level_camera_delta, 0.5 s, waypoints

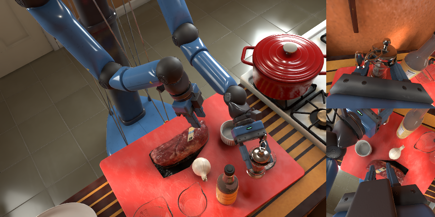R 11 824 530, 31 94 -14, -40 0 -92, 32. L 189 898 403, 23 34 -91, -97 0 -25, 55. Camera 1046, -10 81 57, 99 12 0

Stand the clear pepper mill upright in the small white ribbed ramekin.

R500500501500500500500 L461484625500497500490
